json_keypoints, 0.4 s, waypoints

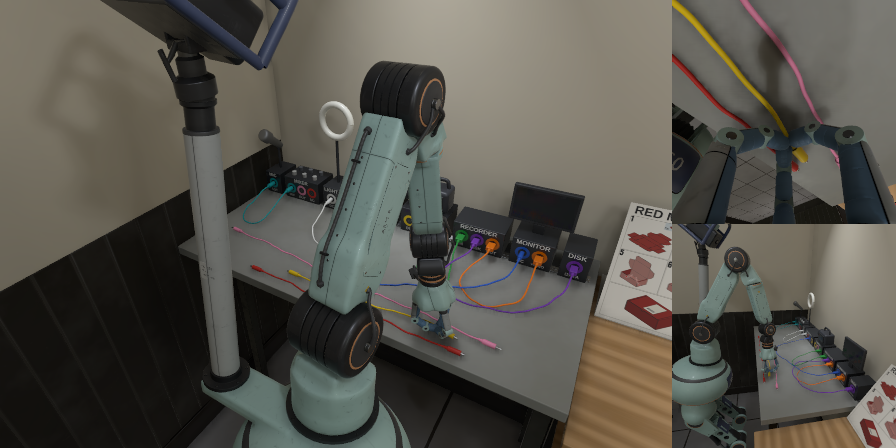R 279 -77 13, -1 -15 -99, 37 -92 14, 0, tips 0 -2 130, 9 8 131, -8 4 130. Base. Camera -437 -279 786, 70 46 -54, 52 -85 -4
{"arm": {"points": [280.0, -58.8, 131.5, 275.3, -67.9, 11.5, 282.7, -86.2, 14.3], "thumb": [0.0, -1.7, 130.4], "index": [9.5, 7.7, 131.0], "middle": [-7.8, 4.5, 130.1]}, "base": [0.0, 0.0, 0.000]}

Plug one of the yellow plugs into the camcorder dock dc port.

{"arm": {"points": [280.2, -58.8, 186.7, 273.3, -62.7, 66.0, 285.0, -91.4, 70.3], "thumb": [0.0, 14.4, 117.3], "index": [-11.5, -7.1, 110.2], "middle": [12.2, -7.4, 110.8]}}
